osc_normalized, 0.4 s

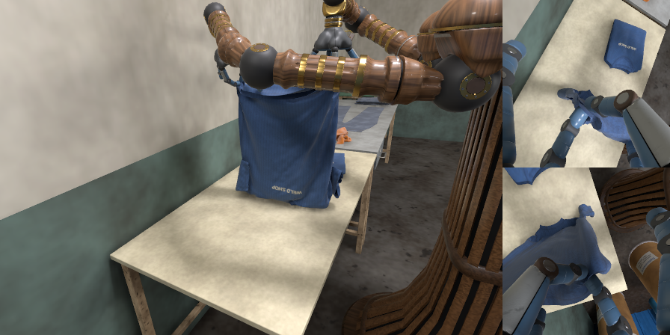R 429 -92 1364, 0 0 -100, -33 94 0, 0, tips 0 -10 175, 116 0 177, 1 9 173, -116 0 177. L 811 -93 1364, 0 -51 -86, -35 -80 48, 0, tips 0 11 175, 116 0 176, 0 -9 173, -115 0 177. Base. Camera 219 1002 1492, 42 -82 -39, -90 -43 -6

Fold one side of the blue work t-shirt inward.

[0.002, 0.187, -0.217, 0.000, 0.000, 0.000, 1.00, 0.000, 0.000, 0.000, 0.000, 0.000, 0.000, 0.000, 0.000, 0.000, 0.000, 0.000, 0.000, -0.001, 0.184, -0.221, 0.084, 0.000, 0.002, 1.00, 0.000, 0.000, 0.000, 0.000, 0.000, 0.000, 0.000, 0.000, 0.000, 0.000, 0.000, 0.000, 0.000, 0.000, 0.000]
